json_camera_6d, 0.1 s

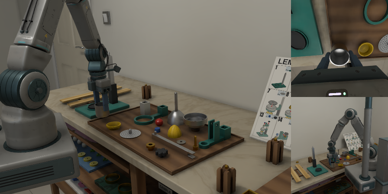R -182 38 1296, 6 95 30, 61 20 -77, 57. Camera 486, -6 -95 -30
{"arm": {"position": [-0.182, 0.038, 1.296], "rotation": [0.789, -0.231, 0.569, 0.611, 0.200, -0.766], "gripper": 0.057}}

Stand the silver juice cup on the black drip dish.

{"arm": {"position": [-0.199, 0.013, 1.338], "rotation": [0.789, -0.229, 0.570, 0.611, 0.198, -0.766], "gripper": 0.051}}
